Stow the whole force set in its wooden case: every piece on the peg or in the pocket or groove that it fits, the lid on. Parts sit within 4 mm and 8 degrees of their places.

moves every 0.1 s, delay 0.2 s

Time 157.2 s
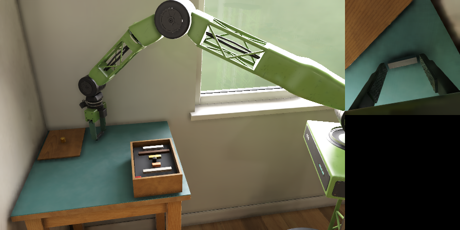C527 R419668532500600500530500595072e507534504

R500501500
R500500500500500500479
hold
hold
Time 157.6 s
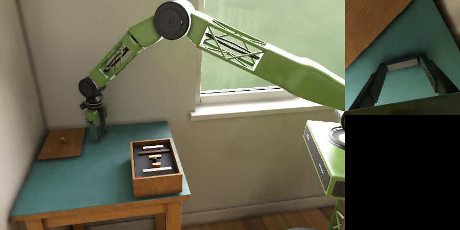C527 R419669532500600500530500595072e507535504

hold
hold
hold
hold
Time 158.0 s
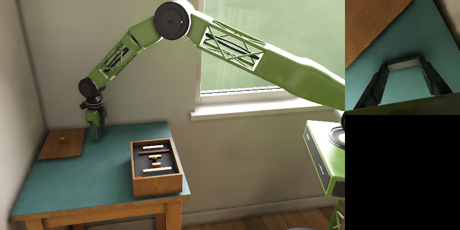C527 R419669532500600500530500595061e507535504

hold
R504494496500503500500
R508488490500507500500
R516481480500511500500
R523479472500513499500
R527477467500513499500
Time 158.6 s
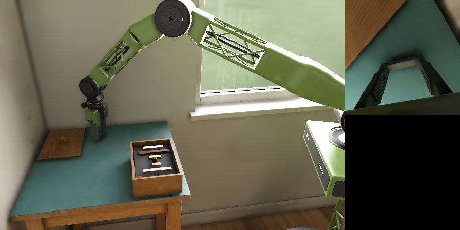C527 R422666529499600500537500593061e509528501

R528478465500512500500
R530480464500512500500
R531481463500512499500
R530482463500512499500
